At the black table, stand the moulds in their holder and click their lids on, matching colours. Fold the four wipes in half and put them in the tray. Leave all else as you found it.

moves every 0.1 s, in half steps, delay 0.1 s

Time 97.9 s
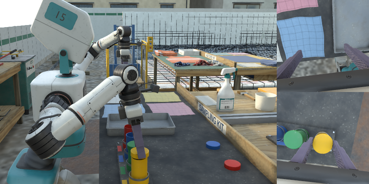C514 R503611475517598502512500401060e438583437 L482587654500600500512500401128e431552699

R500506500
R500506500
R500506500
R500506500
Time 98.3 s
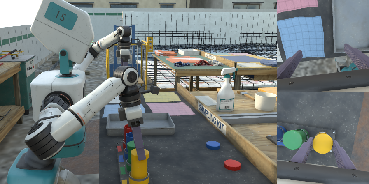C514 R503612475518598502512500401060e437583437 L482587654500600500512500401128e431552699

R500508500
R500510500
R500510500
R498510500
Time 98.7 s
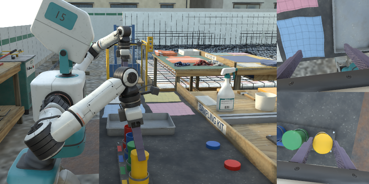C514 R503613475518598502512499401060e437583437 L482587654500600500512500401128e431552699

R500508500
R500508500
R500508500
R500510500
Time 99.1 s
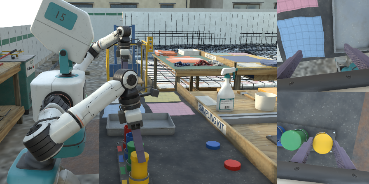C514 R503614475518598502512500401060e436584437 L482587654500600500512500401128e431552699

R500510500
R500500500500500500500
hold
hold
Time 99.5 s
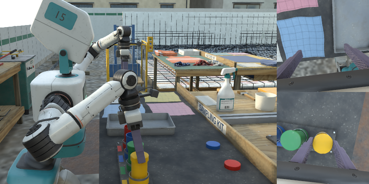C514 R503615475518598502512500401060e436585437 L482587654500600500512500401128e431552699

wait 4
R500506500
R500512500
R500518500500500502500
R502522500
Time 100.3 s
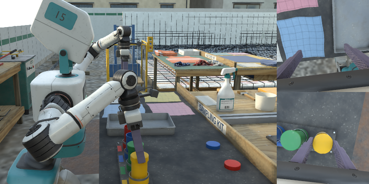C514 R503615475519598502512500401060e436585437 L481587655500600500512500401128e431552699

R502524500
R500524500
R500524500
R500526500
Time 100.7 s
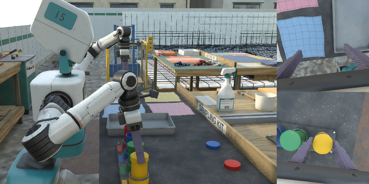C514 R503615475519598502512499401060e435585436 L481587655500600500512500401128e431552699

hold
R500524500
R500522500
hold
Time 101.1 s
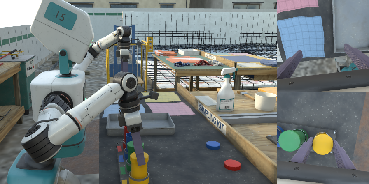C514 R503616475519598502512500401059e435585436 L481587655500600500512500401128e431552699

R500524500
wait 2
R502508500500500502500
R500512500
R500508500500500502500
R500504500
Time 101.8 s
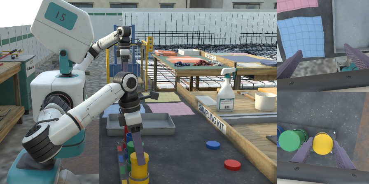C514 R503616475518598502512499401059e435585436 L482587655500600500512500401128e431552699

R500500502501500504500
R500494502
R500490500
R500488500
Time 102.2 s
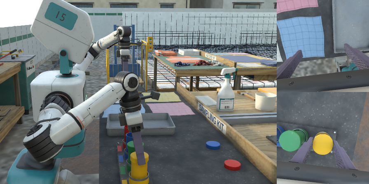C514 R503616475516599502512500401059e436584437 L482587654500600500512500401128e431552699

R500488500
R500488500
hold
hold
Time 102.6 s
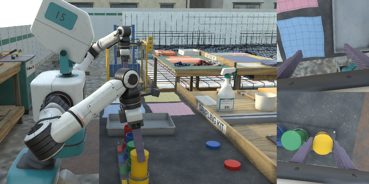C514 R503613475517599502512500401059e437583437 L482587654500600500512500401128e431552699

hold
R500496500500498500500
R500492500
R500492500
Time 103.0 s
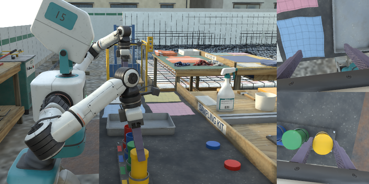C514 R503612475516599502513500401059e437583437 L482587654500600500512500401128e431552699

R500492500
hold
hold
hold
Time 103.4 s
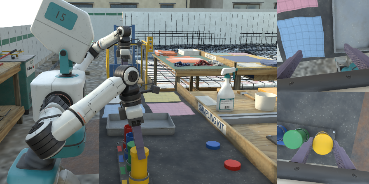C514 R503611475517599502512500401059e438583437 L482587654500600500512500401128e431552699

R500502500
R500506500
R500510500
R500510500
R500508500502500498500
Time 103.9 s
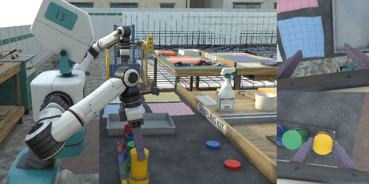C514 R503613475517599502512500401059e437583437 L482587654500600500512500401128e431552699

R500508500
R500508500
R500510500
R500510500
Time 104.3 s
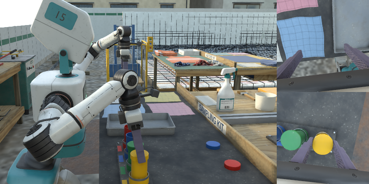C514 R503615475517598503513500401059e436585437 L482587654500600500512500401128e431552699

R500508500
R500508500
R500508500500502500500
R500500500500500500500
